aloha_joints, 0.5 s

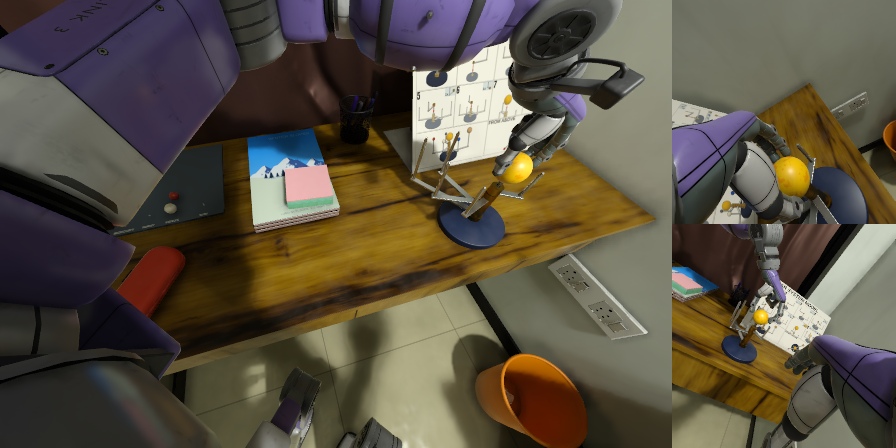R joints 129 111 -83 128 113 -50 -22, 399 -337 201, 21 15 -97, 79 56 26, 96, tips 15 -12 123, 21 106 124, 4 106 125, -13 107 122. L joints 135 19 -94 91 76 -59 41, 584 -69 168, 0 0 -100, -80 60 0, 51, tips 15 -14 124, 24 -80 125, 6 -79 125, -10 -42 57. Torso joints 296. Base. Head 30 55. Camera 182 36 417, 50 29 -82, 50 -87 0
[2.352, 0.335, -1.647, 1.580, 1.334, -1.035, 0.710, 0.53, 0.015, -0.014, 0.124, 0.024, -0.080, 0.125, 0.006, -0.079, 0.125, -0.010, -0.042, 0.057, 2.251, 1.930, -1.445, 2.234, 1.980, -0.879, -0.390, 1.00, 0.015, -0.012, 0.123, 0.021, 0.106, 0.124, 0.004, 0.106, 0.125, -0.013, 0.107, 0.122, 0.296, 0.000, 0.000, 0.000, 0.524, 0.959]

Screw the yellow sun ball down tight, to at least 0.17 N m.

[2.426, 0.060, -1.730, 1.447, 1.204, -1.573, 1.758, 0.53, 0.015, -0.014, 0.124, 0.024, -0.080, 0.125, 0.006, -0.080, 0.125, -0.010, -0.040, 0.066, 2.249, 1.929, -1.449, 2.234, 1.978, -0.875, -0.392, 1.00, 0.015, -0.012, 0.123, 0.021, 0.106, 0.124, 0.004, 0.106, 0.125, -0.013, 0.107, 0.122, 0.297, 0.000, 0.000, 0.000, 0.523, 0.959]
